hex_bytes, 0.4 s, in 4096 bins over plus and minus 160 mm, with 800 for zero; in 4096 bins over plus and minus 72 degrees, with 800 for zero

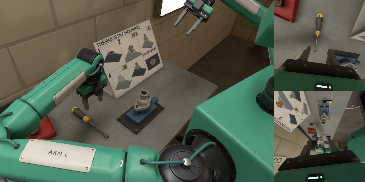R 211 351 783, -58 71 -40, 74 26 -62, 56. L -141 592 568, -4 100 3, 65 0 76, 60. Base. Camera 738, 4 67 74, 100 -6 0

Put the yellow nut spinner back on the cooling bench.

done
